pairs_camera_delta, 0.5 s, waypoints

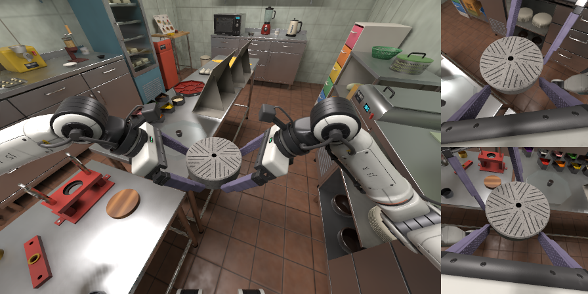R 43 63 431, -55 41 73, 38 -65 66, 128. L -82 61 428, 55 40 73, 38 66 -65, 128. Base. Head 0 45. Camera 547, 0 -71 -71

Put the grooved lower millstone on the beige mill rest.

R: position x=-15 y=-4 z=-10 rotation rx=+1.5 ry=-4.2 rz=+0.4 grip=-3 | L: position x=+15 y=-3 z=-9 rotation rx=+1.7 ry=+3.5 rz=-0.6 grip=-3 | base forward=+0 left=+0 turn_left=-10.3
